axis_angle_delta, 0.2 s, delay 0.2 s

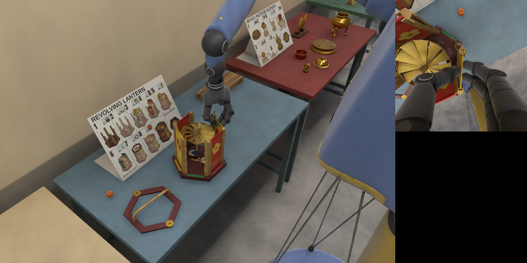R 610 11 209, -4 -9 -99, -51 -85 10, 1, tips 0 -12 176, 15 12 178, -15 12 177. Base. Camera -2 899 1078, 48 -59 -65, -78 -63 0

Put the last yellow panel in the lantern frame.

position: 0.0 0.0 0.0; gripper: 1.0; thumb: 0.0 -0.5 0.0; index: 0.0 0.3 0.0; middle: 0.0 0.4 0.0
base: 0.0 0.0 0.0
